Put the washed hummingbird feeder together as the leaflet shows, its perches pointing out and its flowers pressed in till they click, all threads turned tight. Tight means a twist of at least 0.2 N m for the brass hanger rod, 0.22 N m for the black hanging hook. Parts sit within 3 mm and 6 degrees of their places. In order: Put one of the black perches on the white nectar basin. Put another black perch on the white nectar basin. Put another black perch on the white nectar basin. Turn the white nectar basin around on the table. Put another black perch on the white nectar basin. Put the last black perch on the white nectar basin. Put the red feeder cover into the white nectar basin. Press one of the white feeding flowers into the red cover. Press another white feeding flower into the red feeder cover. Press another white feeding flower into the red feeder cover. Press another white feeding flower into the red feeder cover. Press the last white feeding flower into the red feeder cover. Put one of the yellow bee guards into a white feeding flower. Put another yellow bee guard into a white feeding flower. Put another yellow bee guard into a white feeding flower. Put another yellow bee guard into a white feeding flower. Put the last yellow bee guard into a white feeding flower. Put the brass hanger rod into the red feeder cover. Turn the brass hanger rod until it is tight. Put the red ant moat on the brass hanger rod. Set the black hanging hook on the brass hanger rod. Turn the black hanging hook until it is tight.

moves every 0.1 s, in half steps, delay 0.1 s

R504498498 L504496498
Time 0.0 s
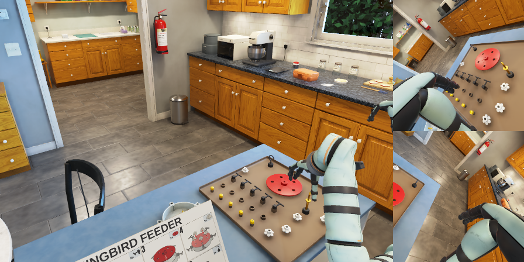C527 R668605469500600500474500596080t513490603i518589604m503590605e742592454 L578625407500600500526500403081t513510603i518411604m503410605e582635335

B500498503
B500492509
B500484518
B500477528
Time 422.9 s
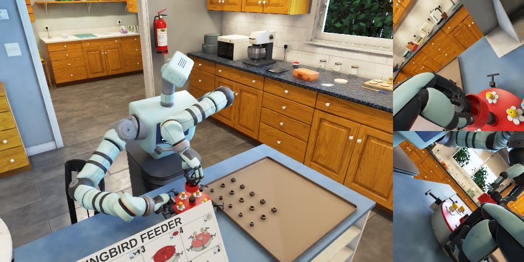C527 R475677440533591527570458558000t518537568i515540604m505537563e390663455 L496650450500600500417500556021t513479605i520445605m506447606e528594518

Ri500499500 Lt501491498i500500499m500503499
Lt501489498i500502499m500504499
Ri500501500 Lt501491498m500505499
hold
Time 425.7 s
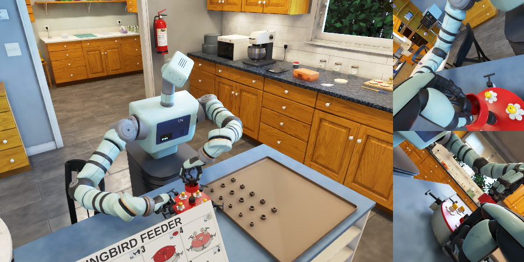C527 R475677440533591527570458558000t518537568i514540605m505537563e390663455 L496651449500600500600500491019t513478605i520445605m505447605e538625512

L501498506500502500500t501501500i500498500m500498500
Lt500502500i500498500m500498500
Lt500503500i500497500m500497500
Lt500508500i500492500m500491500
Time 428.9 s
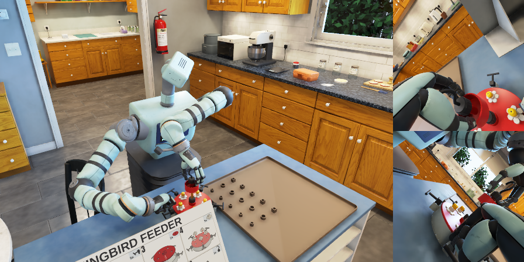C527 R475677440533591527570458558000t518537568i515539604m505537563e390663455 L496651450500600500418500557036t513485605i520436605m506436605e527594518

Lt500495500i500505500m500505500
Lt500495500i500505500m500506500
Li500504500m500505500
Lt499496500i500505500m500506500
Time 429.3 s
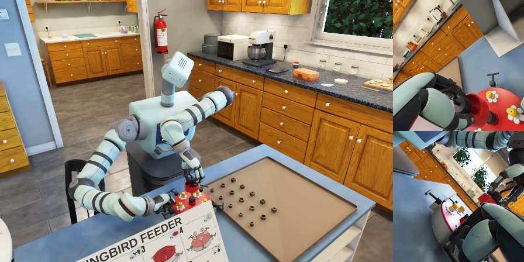C527 R475677440533591527570458558000t518537568i515538604m505537563e390663455 L496651450500600500418500557023t513479605i520443605m506443606e527594518

Lt499500500i500505500m500506500
Li500503500m500503500
Lt500495499i499501500m500502499
L499498504t501489498i499502499m500502498
Lt501487497i499503499m499504498
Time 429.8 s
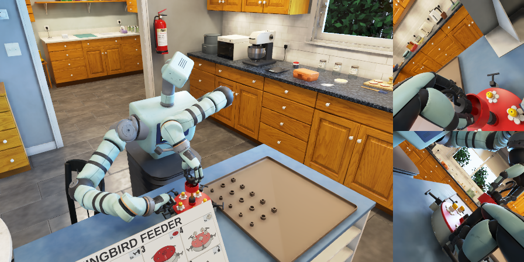C527 R475677440533591527570458558000t518537568i515538604m505537563e390663455 L496651450500600500418500557021t513479605i520445606m506446606e527594518

Li499504499m499505498
Lt501488497i499506498m499507498
Ri500501501 Lt501489497
L500498503500518500500
L500498503500554500500
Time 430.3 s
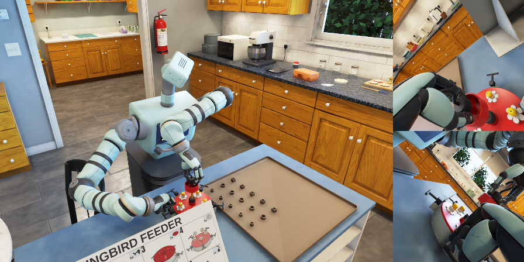C527 R475677440533591527570458558000t518537568i515539604m505537563e390663455 L496651450500600500419500558019t512477605i520445605m505446606e529594518

L500498503499578502500
Ri499500500 L502498504499584502500t500490498m501504499
Ri500499500 L500498503500586500500t500489497m501504498
Ri499500500 L499498502500586500500
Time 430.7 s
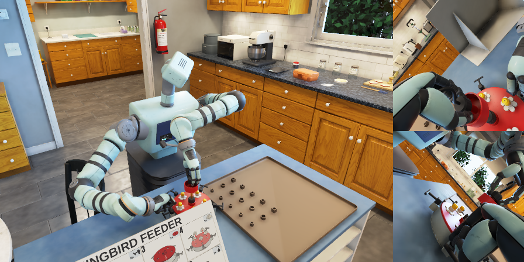C527 R475677440533591527570458558000t518537568i515539604m505537563e390663455 L496651450500600501464500593018t514476604i520445605m505447605e547604520

Ri500502501 L499498502499586502500t499489497i499507499
L500498503499586502500
L500498503500586500500
Ri499502500 L500498503500586500500
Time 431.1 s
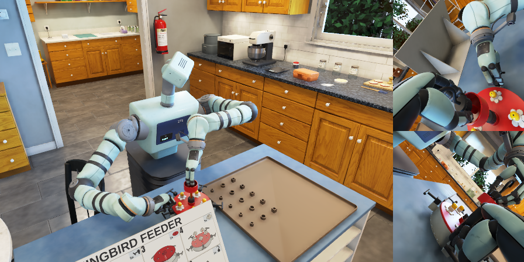C527 R475677440533591527570458558000t518537568i515540605m505537563e390663455 L496651450500600500528500596018t514476604i520445606m506447605e557617522

L500498503500586500500
L500498503500586500500
Ri499503501 L500498503500586500500
L500498503500586500500
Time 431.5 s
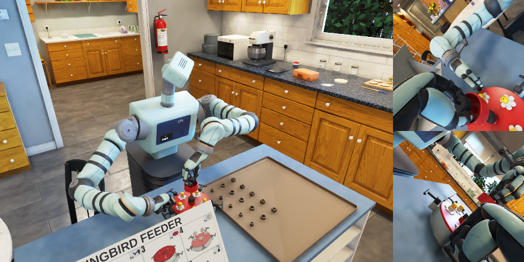C527 R475677440533591527570458558000t518537568i515539604m505537563e390663455 L496651449500600500581500559018t514476604i520445606m506447605e554627518

Ri499502501 L500498503500586500500
Ri500499500 L500498503500586500500
L499498504498566499500
L499498504498530499500
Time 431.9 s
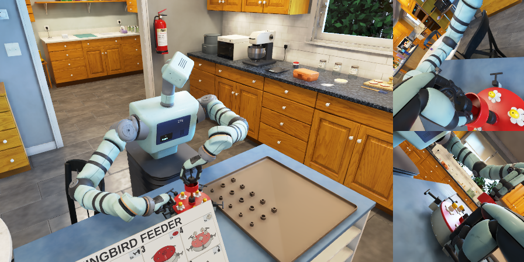C527 R475677440533591527570458558000t518537568i514541605m505537563e390663455 L495651449499600501600501498018t514476604i520445606m506447605e539626512

Lt498490497i500507498
Lt498492498i500506498m499503499
Lt498493498i500505498
Lt499497499i499502499m500501499
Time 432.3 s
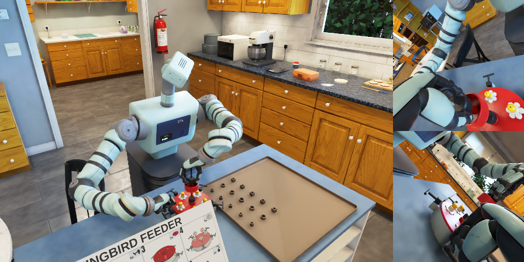C527 R475677440533591527570458558000t518537568i515540604m505537563e390663455 L495651449500600500600500491019t512477604i520444605m505447605e538625512

Lt501500500i499500500m501500500
Lt501501500i500499501m501499500
Lt501501500i500498500m500499500
Lt500502500i500498500m500498500
Lt500503500i500497500m500497500
Lt500508500i500493500m500490500
Li500493500
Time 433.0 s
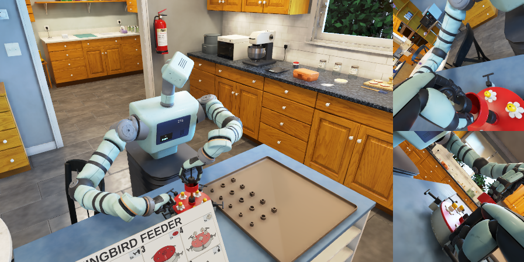C527 R475677440533591527570458558000t518537568i515539604m505537563e390663455 L495651449500600500600500491028t513481604i520440606m506442605e538625512

hold
Li500498500
hold
hold
L502496504498476499500
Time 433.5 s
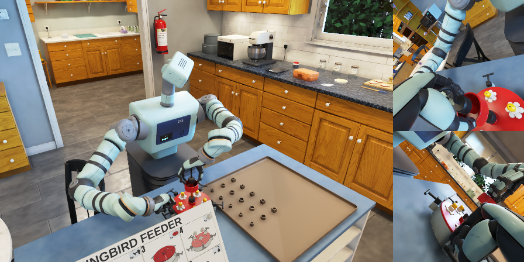C527 R475677440533591527570458558000t518537568i515539604m505537563e390663455 L495651449500600500600500491038t513486604i520435606m506435605e538625512

L505492506500430497500
L507492508500396497500
L505494506500386500500
L501496506499386502500
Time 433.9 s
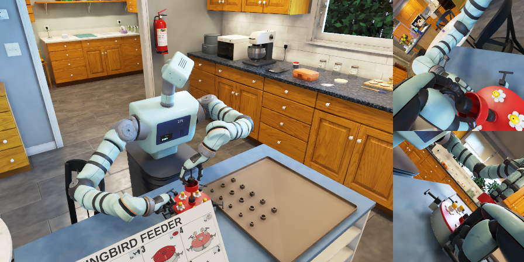C527 R475677440533591527570458558000t518537568i515539604m505537563e390664455 L496650450502600501583497556038t513486604i520435606m506435605e555625519

Ri500501500 L499496504498388503500
L499496504498388503500
L499496504499386502500
L499496504500386500500
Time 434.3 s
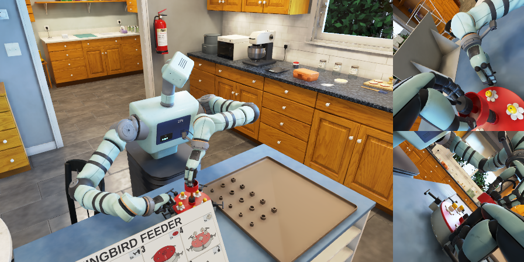C527 R475677440533591527570458558000t518537568i515538604m505537563e390663455 L496650450500600502511498599038t513486604i520435606m506435605e555609522

L500496503500386500500
Ri500501501 L500496503498386499500
L499496504500386497500
L499494504500412497500
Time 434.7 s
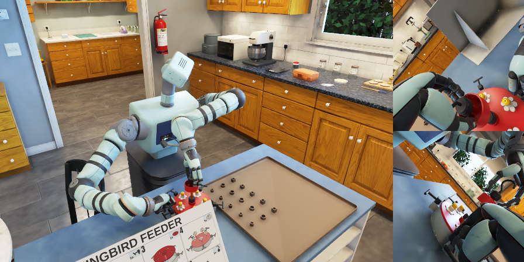C527 R475677440533591527570458558000t518537568i515539604m505537563e390663455 L496651450499600501431498572038t513486604i520435606m506435605e534594519

Ri499501500 L499492504498458499500
hold
L502498504
Ri500499500
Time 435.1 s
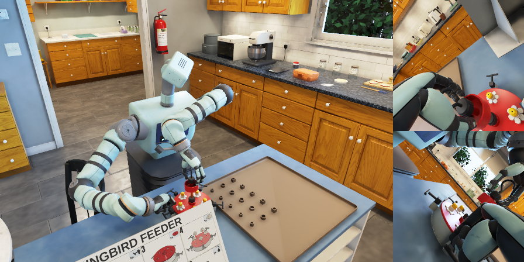C527 R475677440533591527570458558000t518537568i515539604m505537563e390663455 L496650450499600500419499558038t513486604i520435606m506435605e528592519

Ri500500501
Ri500499500 Lt500494500i500506500m500505500
Ri500501500
Li500506500m500505500
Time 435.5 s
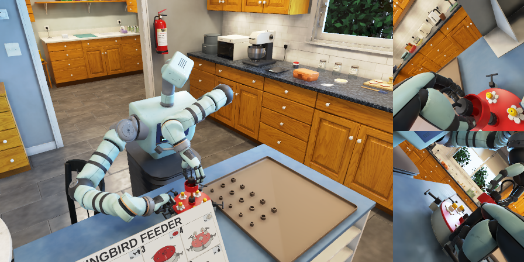C527 R475677440533591527570458558000t518537568i515539604m505537563e390663455 L496650450500600500419499558031t513482604i520439606m506439605e528592519

Lt500496500i500507500m500505500
Lt500496500i500507500m500505500
Ri500501500 Lt500501500i500507500m500505500
Li500507499m500505500
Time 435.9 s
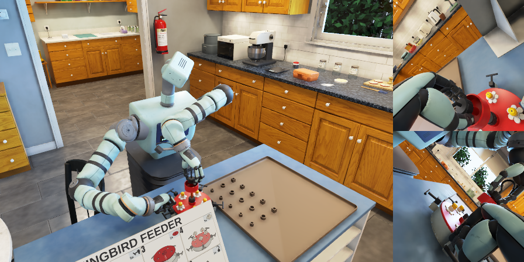C527 R475677440533591527570458558000t518537568i515538604m505537563e390663455 L496650450499600500419499558023t513480605i520446606m506445605e528592519

Ri500501500 Li500502499m500505500
Ri500501500 Lm500505500
Ri499503501 Lm500505500
Lt500492499i499505499m500503499
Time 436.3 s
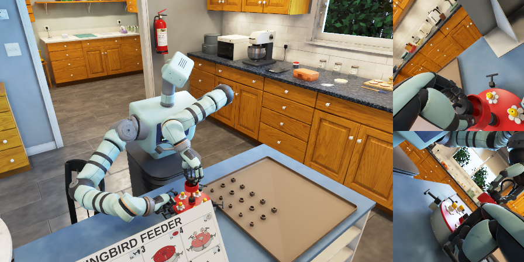C527 R475677440533591527570458558000t518537568i515538604m505537563e390663455 L496650450499600500419499558022t513482605i520447605m506449606e528592519

Ri499502501 Lt501479495i498511497m499507496
Ri499502501 Lt502475492i498513496m499510494
Ri500501500
Lt502476492i497514495m499512494
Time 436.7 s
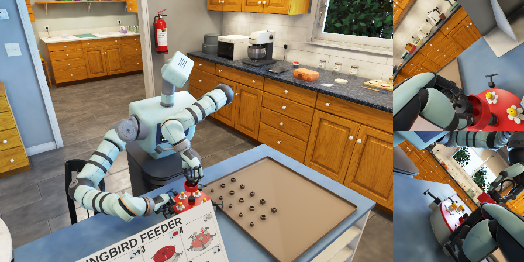C527 R475677440533591527570458558000t518537568i515540604m505537563e390663455 L496650450499600500419499558017t513479604i521449605m505449605e528592519

hold
L502496504500514500500m499512495
L502496504501538498500
Ri500501501 L502498504501554498500
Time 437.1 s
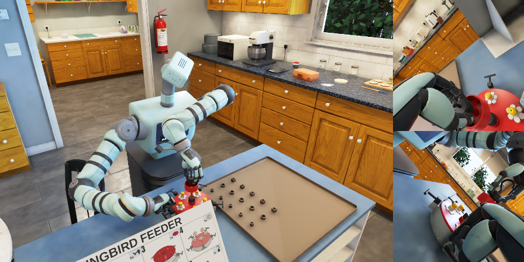C527 R475677440533591527570458558000t518537568i515538604m505537563e390663455 L496650450500600501427500569017t514479605i519449606m504450605e532593519

L502498504500560500500t500473490i498515494m500512494
L500496503499562502500t500470488i498517493m500513493
Ri499501500 L500496503499562502500t500468487i498518493m500514492
L500496503500548500500i497517493
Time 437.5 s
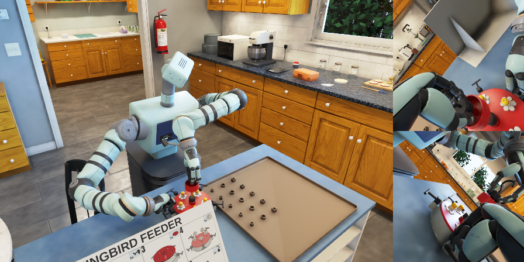C527 R475677440533591527570458558000t518537568i515539604m505537563e390663455 L496650450500600501466500594016t513479604i522450605m504451605e546600521

Ri500499500 L500496503500522500500
Ri500501500 Lt504469487
Ri500499500
Ri500501500
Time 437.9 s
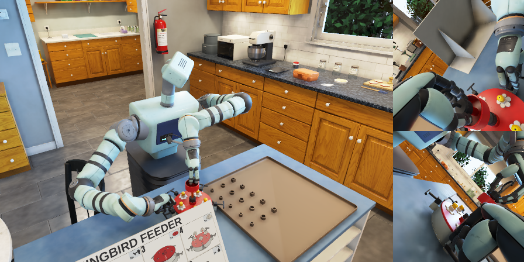C527 R475677440533591527570458558000t518537568i515539604m505537563e390663455 L496650450501600501475500597015t511478604i521449606m503451604e548602521

Ri500501500
L499496504500504500500
L499496504500530500500t505469487i496518492
L500496503500556500500
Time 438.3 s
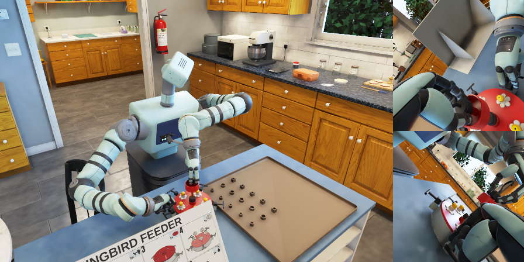C527 R475677440533591527570458558000t518537568i515538604m505537563e390663455 L496650450501600501485499599015t511478604i522450606m503451604e550604521

L503496502500566500500
L503496502500568500500
L502496504499568502500
L500496503499562502500
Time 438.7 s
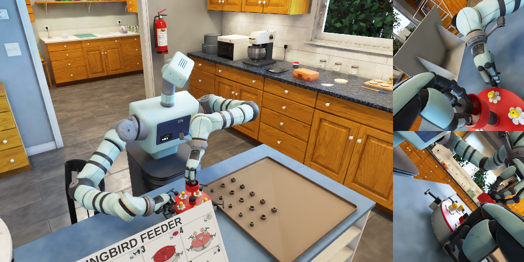C527 R475677440533591527570458558000t518537568i515538604m505537563e390663455 L496650450501600500535500594014t511478604i525451605m504451604e558615522

L500496503500538500500t506470487i492518492m501513494
L500496503500514500500
hold
Lt506469487i492519491m498513494
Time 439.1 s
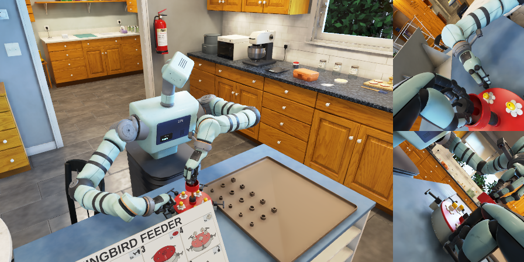C527 R475677440533591527570458558000t518537568i515538604m505537563e390663455 L496650450500600500551500586015t512478604i525450605m507451605e559619522

Lt506476491i492517492m498509495
Lt506478492i494516493m498508496
Li496516493
Li495516493
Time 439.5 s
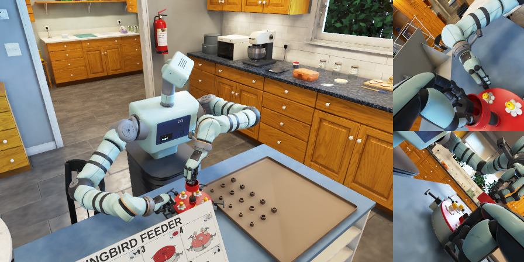C527 R475677440533591527570458558000t518537568i515538604m505537563e390663455 L496650450500600500551500586016t514479604i521449606m505451604e559619522

L499496504500516500500
L499496504500542500500t503476492i497518493m500508497
L500496503500560500500
L500496503498568499500t500475491i495519492
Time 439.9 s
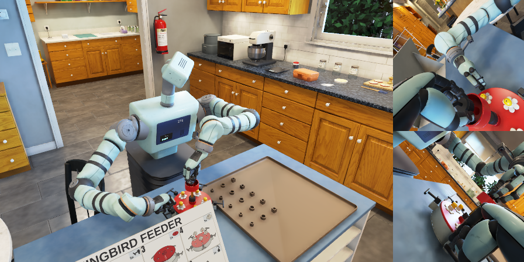C527 R475677440533591527570458558000t518537568i515538604m505537563e390663455 L496650450500600500573500569015t516478604i523448606m505452604e558623521

L500496503498568499500t500472489i494521491m500509495
L500498503500568500500t501469487i494522490m500510494
L500498503500552500500i497522490
L499496504500524500500t499469487i501521491m500509496
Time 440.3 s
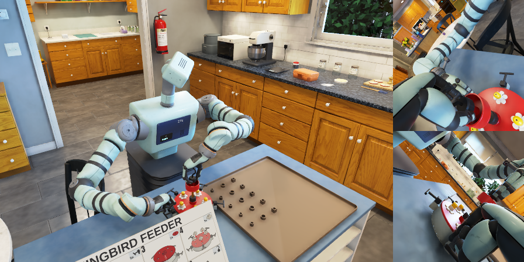C527 R475677440533591527570458558000t518537568i515538604m505537563e390663455 L496650450500600500596500528015t518478604i515447606m505453604e550627516

L501496506498506499500t497472489i501520492m500507497
Lt496478492i503516494m500504498
L502496504500500500500t495478492
Lt496475491i501519493m500506497
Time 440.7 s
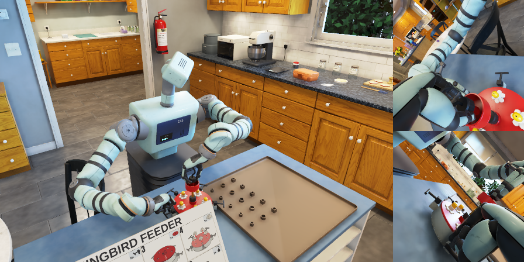C527 R475677440533591527570458558000t518537568i515538604m505537563e390663455 L496650450500600500597500525016t513478604i519447606m506452605e550627516

Lt500473490i498521492m499509496
Lt502479493i497517493m499507497
Lt505476491i495517492m499509496
Lt508479493
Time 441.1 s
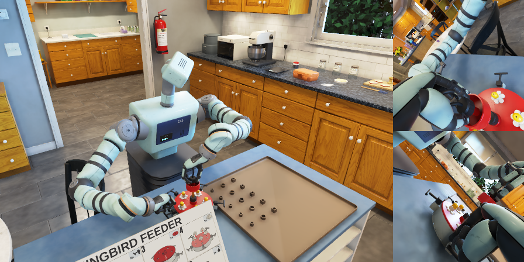C527 R475677440533591527570458558000t518537568i515538604m505537563e390663455 L496650450500600500597500525013t507477603i521450605m505451605e550627516

Lt509480494i496515494m500507497
L499496504500506500500
L499496504500522500500t508479493
L499496504498538499500t508476491i498517493m499507496
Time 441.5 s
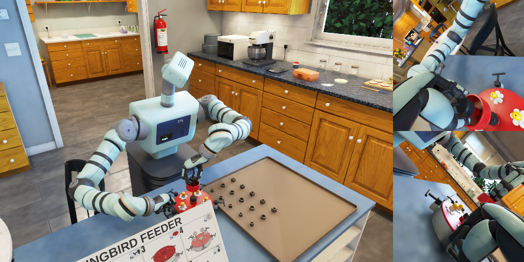C527 R475677440533591527570458558000t518537568i515538604m505537563e390663455 L496650450500600500599500517015t510478604i519448606m506452605e548627515

L500496503498544499500t507473490i498519492m499508496
L500496503500540500500t505472489i497520491m499508496
L501496506500522500500t503479493i495518493m500504498
Lt505480493i492519492m500501500
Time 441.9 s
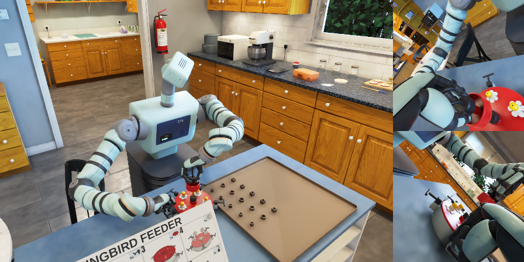C527 R475677440533591527570458558000t518537568i515538604m505537563e390663455 L496650450499600500600501490011t510476604i524448606m505456603e539625512

Lt507480493m501500500
hold
Lt507477491i494522490m500502499
Lt507474489i493523489m500503499
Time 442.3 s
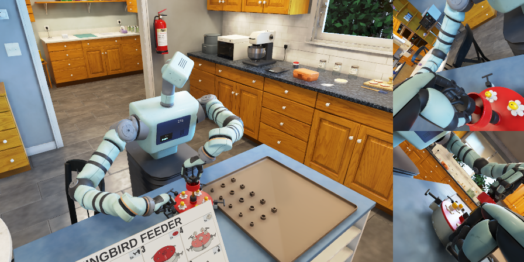C527 R475677440533591527570458558000t518537568i515538604m505537563e390663455 L496650450500600500600500490012t512476604i521447606m505456603e539625512

Lt504482494i496516494m500502499
Lt499496499i502507498m500499500
Lt498501500i503501500m500498500
Lt498501500i503500500m500497501
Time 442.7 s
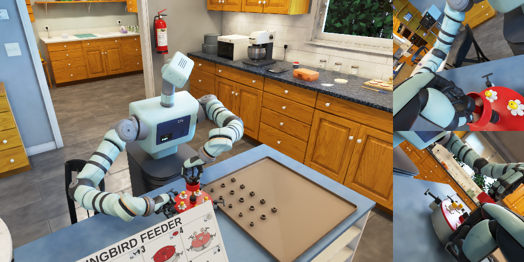C527 R475677440533591527570458558000t518537568i515538604m505537563e390663455 L496650450500600500600500491014t513478604i522446606m505456603e539625512

Lt499501500i502499500m500497501
Lt499502499i501499499m500496500
Lt500506500i500493499m501488501
Lt500510500i498488498m501479501
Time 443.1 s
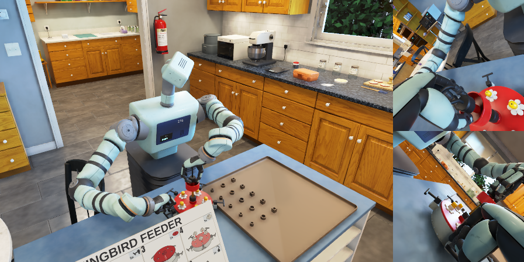C527 R475677440533591527570458558000t518537568i515538604m505537563e390663455 L496650450500600500600500491021t512480604i524443606m505451603e539625512

Lt501507501i497490499m501478501
Lt501503501i497496500m500490501
Lm500499501
Li499502500m500503501
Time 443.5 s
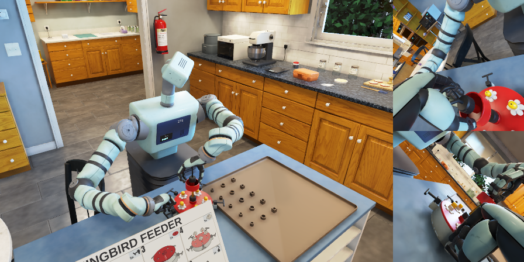C527 R475677440533591527570458558000t518537568i515538604m505537563e390663455 L496650450500600500600500491040t513487605i520434605m506433605e539625512

L501496506500486500500
L504496508501442498500
L507496510501402498500
L506496509500388500500
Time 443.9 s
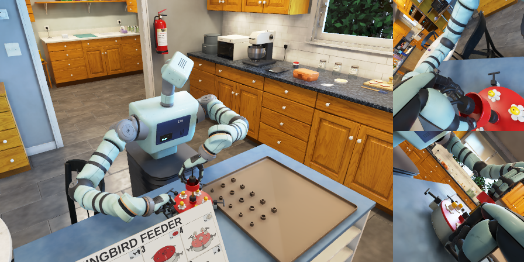C527 R475677440533591527570458558000t518537568i515538604m505537563e390664455 L497650450502600501595498531039t513486605i520435605m506435605e551626517

L501496506499386502500
L498496503499386502500
L498494503499388502500
L499494504499386502500
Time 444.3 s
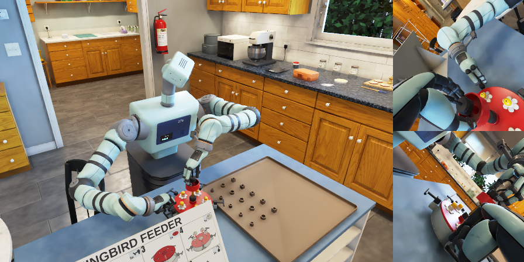C527 R475677440533591527570458558000t518537568i515538604m505537563e390663455 L497650451501600502538498593039t513486605i520435605m506435605e558614523

L499496504497386500500
L500496503498386499500
L500496503500386500500
L500496503500386500500
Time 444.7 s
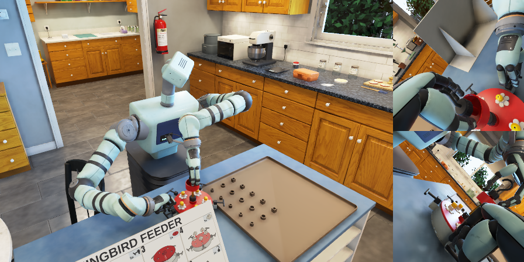C527 R475677440533591527570458558000t518537568i515538604m505537563e390663455 L497650451499600501453498588039t513486605i520435605m506435605e543597521

L500494503500400497500
L499492504500444497500
L499494504
hold
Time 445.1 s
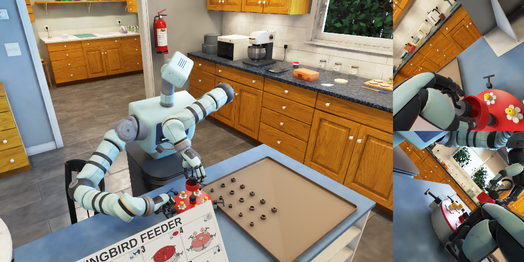C527 R475677440533591527570458558000t518537568i515538604m505537563e390663455 L497650451499600501419499558039t513486605i520435605m506435605e528591519

hold
L500498507500500497500
L500498510
hold
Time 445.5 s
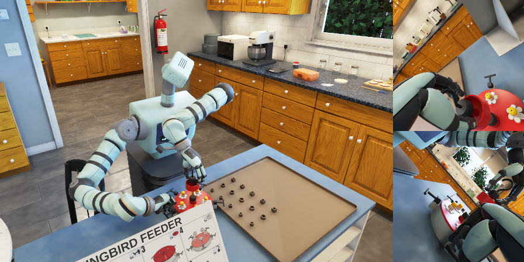C527 R475677440533591527570458558000t518537568i515538604m505537563e390663455 L497650452500600500419500558039t513486605i520435605m506435605e528591520

hold
hold
Lt500495500i500505500m500505500
hold
Lt500494499i500505500m500505500
